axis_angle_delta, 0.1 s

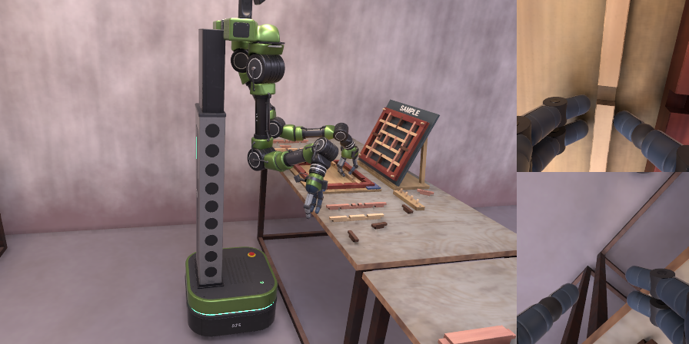R 204 -562 73, 0 0 -100, 68 73 0, 39, tips 0 -29 145, 12 27 147, -12 27 147. L 601 -38 17, -4 1 -100, 100 1 -4, 19, tips 0 18 145, 12 -19 147, -12 -19 146. Base. Camera -296 -1723 677, 23 91 -34, 97 -22 5

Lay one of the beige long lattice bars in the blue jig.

right position: 0.0 0.0 0.0; gripper: 3.9; thumb: 0.0 0.0 0.0; index: 0.0 0.0 0.0; middle: 0.0 0.0 0.0
left position: 0.0 0.0 -0.1; rotation: 0.47 0.88 -0.03 0.1; gripper: 2.6; thumb: 0.0 0.7 0.1; index: 0.0 -0.1 0.0; middle: 0.0 0.0 0.0
base: 0.0 0.0 0.0
